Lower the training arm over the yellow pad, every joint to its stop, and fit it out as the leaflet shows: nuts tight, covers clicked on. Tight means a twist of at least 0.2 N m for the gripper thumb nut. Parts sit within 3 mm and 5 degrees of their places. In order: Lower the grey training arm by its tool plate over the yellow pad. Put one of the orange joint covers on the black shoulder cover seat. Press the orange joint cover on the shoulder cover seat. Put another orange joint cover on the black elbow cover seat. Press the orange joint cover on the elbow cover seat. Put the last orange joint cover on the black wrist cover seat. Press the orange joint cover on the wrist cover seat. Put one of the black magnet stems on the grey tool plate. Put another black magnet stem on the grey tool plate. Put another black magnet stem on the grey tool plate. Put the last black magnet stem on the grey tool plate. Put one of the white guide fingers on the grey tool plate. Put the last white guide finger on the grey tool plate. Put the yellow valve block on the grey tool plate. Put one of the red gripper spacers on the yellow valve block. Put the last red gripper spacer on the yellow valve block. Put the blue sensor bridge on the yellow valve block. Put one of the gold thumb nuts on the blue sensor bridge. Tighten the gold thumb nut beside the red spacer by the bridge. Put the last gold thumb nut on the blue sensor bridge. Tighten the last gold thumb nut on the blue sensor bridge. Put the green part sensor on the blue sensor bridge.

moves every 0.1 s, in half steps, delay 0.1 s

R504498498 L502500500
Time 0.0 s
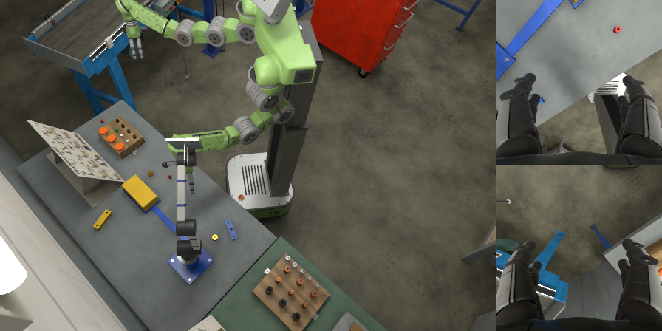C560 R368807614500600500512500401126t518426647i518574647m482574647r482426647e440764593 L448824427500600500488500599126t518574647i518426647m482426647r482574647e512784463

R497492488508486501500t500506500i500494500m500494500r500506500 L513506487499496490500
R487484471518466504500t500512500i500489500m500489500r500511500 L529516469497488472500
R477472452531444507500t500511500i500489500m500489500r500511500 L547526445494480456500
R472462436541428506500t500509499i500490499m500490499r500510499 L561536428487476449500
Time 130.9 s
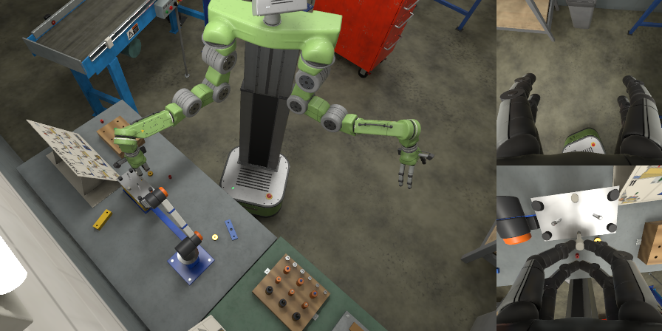C560 R396822434499600501434498575008t519489646i518513646m482505645r482495645e448771488 L694806425542587473438505422126t518574647i518426647m482426647r482574647e610784481

R500522502
R500524502
R500528502
R498532502
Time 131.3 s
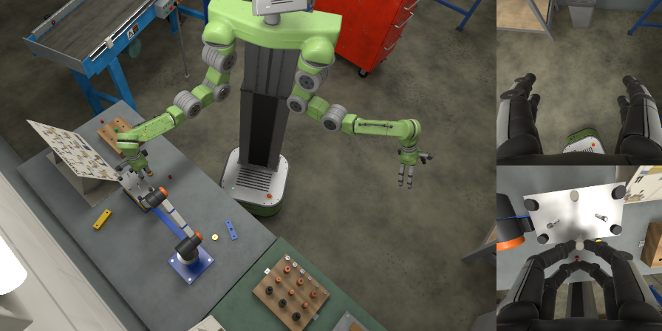C560 R396828434499600502434498575008t519489646i518513646m482505645r482495645e449774488 L694806425542587473438505422126t518574647i518426647m482426647r482574647e610783481

R500536502
R500532502
R500526502
R500518502
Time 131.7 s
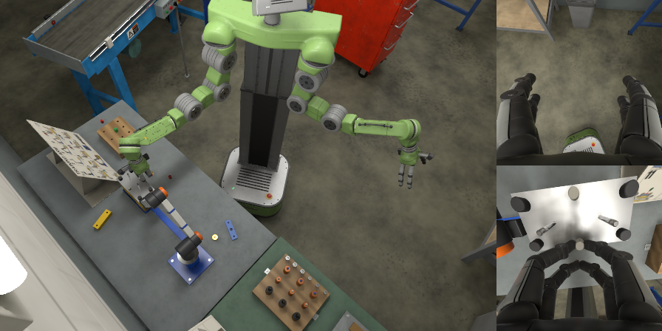C560 R396835433499600502434497575008t519489646i518513646m482505645r482495645e449778489 L694806425542587473438505422126t518574647i518426647m482426647r482574647e610784481

R500510502
hold
hold
R500500502
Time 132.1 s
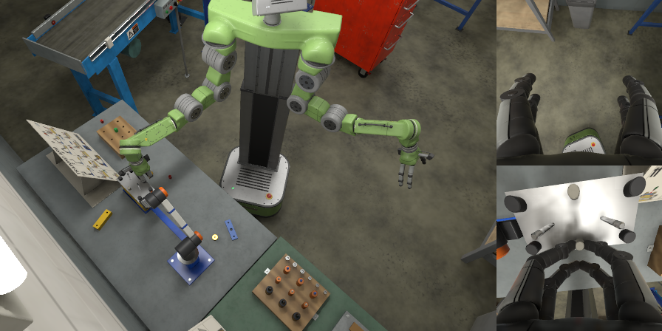C560 R396837433499600502434498575008t519489646i518513646m482505645r482495645e449779489 L694806425542587473438505422126t518574647i518426647m482426647r482574647e610784481

hold
Rt499511495i500482492m500485492r500515492
Rt500504499i500494498m500495498r500505498
R498498502t500499500i500501500m500501500r500499500
Rt500499500i500501500m500501500r500499500
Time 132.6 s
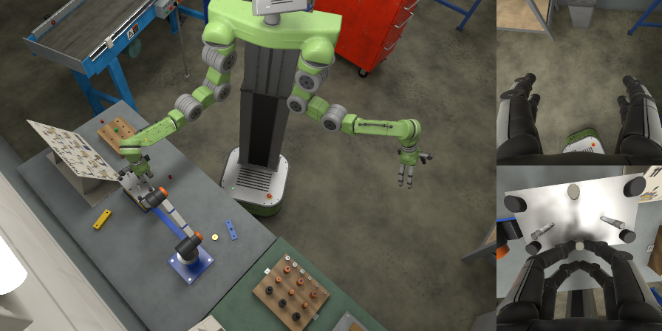C560 R396837433499600502434497575008t519489646i518513646m482506645r482495645e449779489 L694806425542587473438505422126t518574647i518426647m482426647r482574647e610784481

Rt500498500i500501500m500501500r500499500
Ri500502500m500502500r500498500
R500498502t500494500i500505500m500507500r500493500
Rt500489500i500511500m500514501r500485501
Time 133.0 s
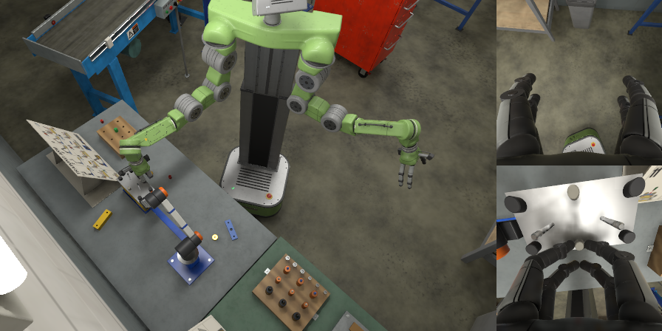C560 R396837433499600502434498575013t519486647i518516647m482508646r482492646e449779489 L694806425542587473438505422126t518574647i518426647m482426647r482574647e610784481

R500494502t500485500i500514500m500519501r500481501
R500474504t500490500i500510500
R500446502i500504500r500491500
R500418502
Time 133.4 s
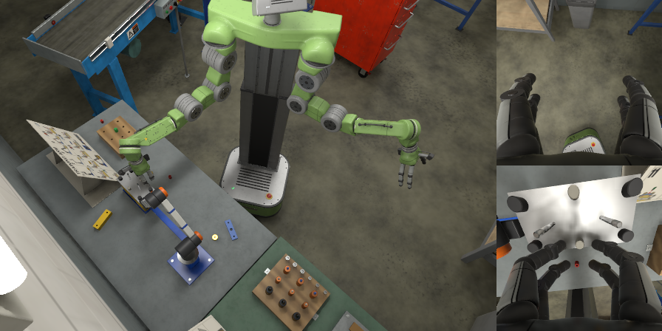C560 R396834434498600502434497575040t519472647i518528647m482525647r482475647e449778489 L694806425542587473438505422126t518574647i518426647m482426647r482574647e610784481

R500398502
R500390502m500501500
R500394502
R500412502e491448491
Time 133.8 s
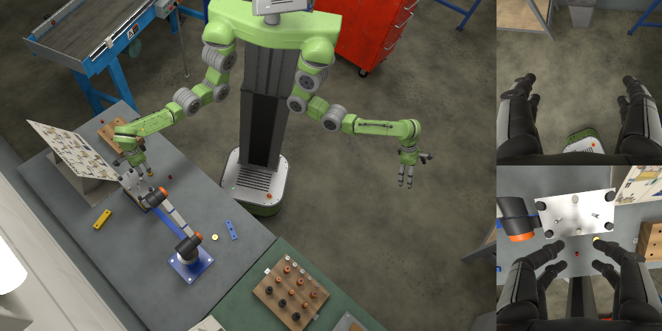C560 R396814434498600502434498575042t519471647i518529647m482529647r482471647e448767488 L694806425542587473438505422126t518574647i518426647m482426647r482574647e610784481

R498438502e491466491
R498468502e493482495
Re496494496
hold
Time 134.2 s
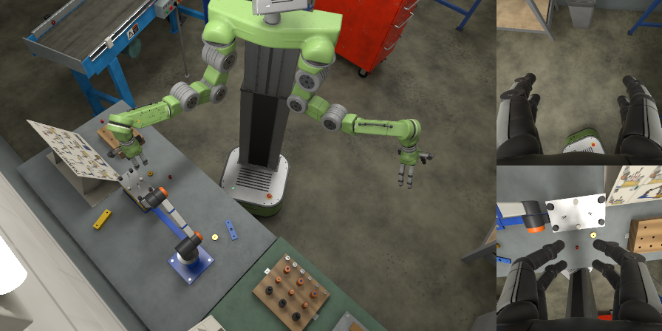C560 R396800433498600502434498575042t519471647i518529647m482529647r482471647e447759487 L694806425542587473438505422126t518574647i518426647m482426647r482574647e610783481

hold
R500498502
B505496500
B514489500
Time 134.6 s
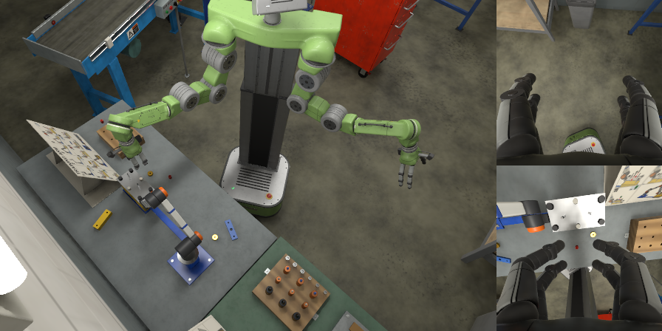C560 R396800434499600502434498575042t519471647i518529647m482529647r482471647e447759487 L694806425542587473438505422126t518574647i518426647m482426647r482574647e610783481

B524480500
B532472500
B539466500
B545462499
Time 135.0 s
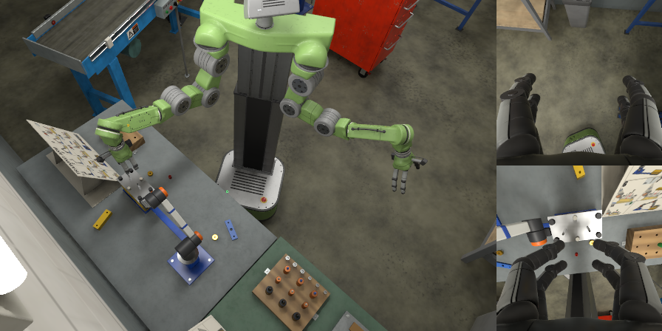C560 R387799427498600502434497575042t519471647i518529647m482529647r482471647e437759479 L686806419541587472438504422126t518574647i518426647m482426647r482574647e600783474

B548460499
B548460500
B547461500
B544463499
